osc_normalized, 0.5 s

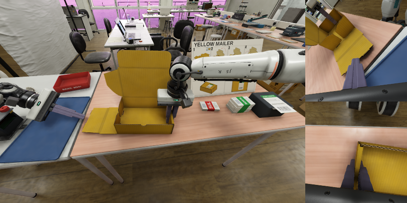R 460 -78 823, 1 3 -100, -1 100 3, 9. L 469 329 835, 1 -82 -57, -79 34 -51, 0. Base. Head 0 44. Camera 152 1 1240, 72 0 -70, 0 -100 0

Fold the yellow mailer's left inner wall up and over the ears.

[-0.001, -0.018, 0.011, 0.194, 0.001, -0.001, 0.99, 0.022, 0.047, -0.023, 0.010, -0.207, -0.148, 1.00, 0.000, 0.000, 0.000, 0.000, 0.000]
